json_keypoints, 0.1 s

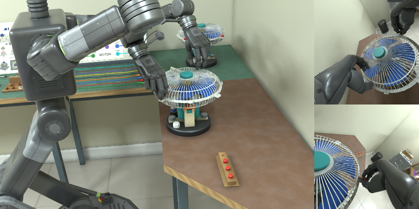R 343 -211 190, 8 -6 -99, 27 -96 8, 4, tips 15 37 124, 25 57 125, 6 53 125, -10 43 56, -22 42 51. L 526 -71 219, 0 -1 -100, -21 98 -1, 39, tips 15 -20 124, 23 -74 125, 6 -75 125, -10 -40 66, -21 -39 60. Camera 110 -1194 688, 19 86 -47, 96 -26 -7
{"right": {"points": [332.7, -204.1, 309.5, 339.6, -199.4, 189.2, 345.9, -222.0, 191.0], "thumb": [15.2, 36.9, 123.9], "index": [24.5, 57.3, 125.2], "middle": [5.9, 53.4, 124.9], "ring": [-10.4, 42.7, 55.9], "little": [-21.8, 41.9, 51.0]}, "left": {"points": [524.9, -69.4, 338.8, 519.4, -42.0, 218.4, 531.7, -100.0, 219.3], "thumb": [14.8, -19.8, 123.9], "index": [23.4, -73.7, 125.3], "middle": [6.1, -74.5, 125.0], "ring": [-9.7, -40.0, 65.8], "little": [-21.4, -38.8, 59.8]}}

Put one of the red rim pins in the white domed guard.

{"right": {"points": [334.5, -204.3, 303.8, 341.3, -201.1, 183.7, 346.7, -220.3, 185.1], "thumb": [17.3, 50.5, 119.1], "index": [22.3, 48.3, 122.0], "middle": [5.7, 48.3, 122.7], "ring": [-10.7, 43.0, 55.7], "little": [-21.2, 41.1, 51.3]}, "left": {"points": [525.4, -70.3, 329.1, 519.3, -40.5, 209.2, 531.8, -99.4, 209.1], "thumb": [14.7, -20.2, 124.0], "index": [24.5, -75.6, 126.3], "ring": [-9.8, -40.0, 65.7], "little": [-21.2, -38.7, 59.9]}}
